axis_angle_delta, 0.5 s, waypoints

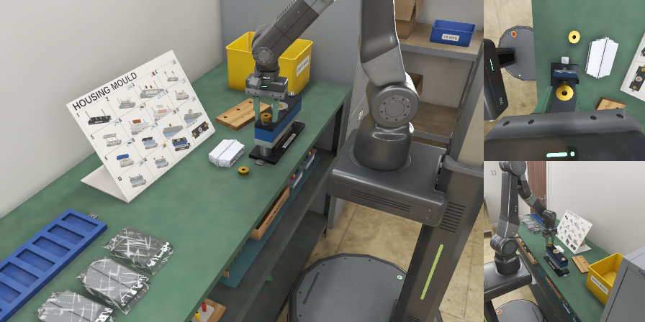R 388 44 147, 1 -1 -100, 99 16 1, 42. Base. Camera -60 1014 761, 39 -71 -59, -88 -47 -2

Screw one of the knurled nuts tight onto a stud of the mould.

position: 0.0 0.0 0.0; rotation: 0.00 0.01 1.00 67.4
base: 0.0 0.0 0.0
